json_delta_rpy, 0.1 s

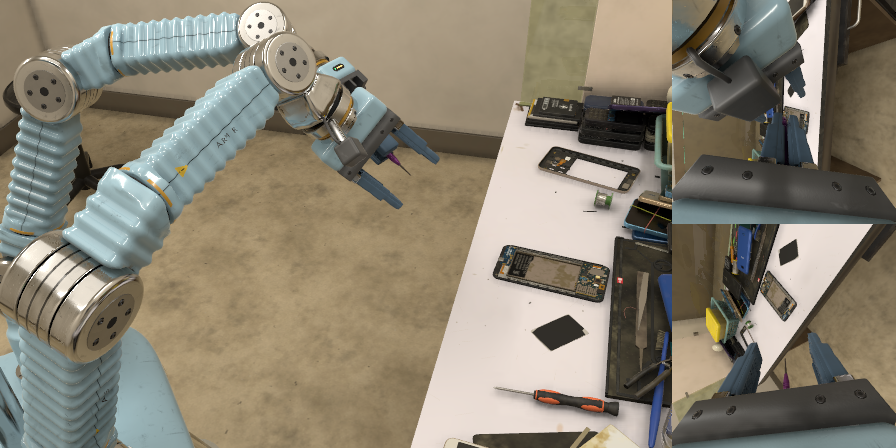R 549 -185 175, 64 -21 -74, -76 -4 -65, 61. L 542 -131 188, 33 -81 -48, -22 43 -88, 7. Camera 166 -832 695, 31 72 -62, 90 -44 -6

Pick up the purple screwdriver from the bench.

{"right": {"position": {"x": 14.3, "y": -1.3, "z": -14.2}, "rotation": {"roll": -5.3, "pitch": 4.3, "yaw": 3.5}, "grip": 1.00}, "left": {"position": {"x": -1.5, "y": 15.8, "z": -3.1}, "rotation": {"roll": 2.5, "pitch": 3.3, "yaw": 1.9}, "grip": 0.00}}
